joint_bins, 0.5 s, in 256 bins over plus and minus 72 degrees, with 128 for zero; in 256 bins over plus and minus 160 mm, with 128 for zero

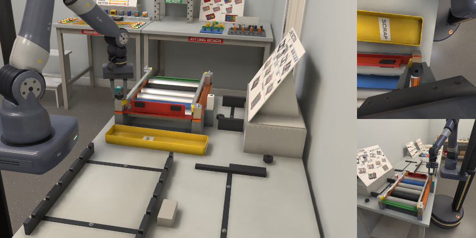R joints -58 28 104 0 48 128, 260 317 140, 0 0 -100, -94 -33 0, 33. Torso joints 570. Base. Camera 701 -983 666, -14 90 -42, 98 17 3

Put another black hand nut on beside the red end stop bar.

128 126 127 128 130 128 101 128 128 128 128
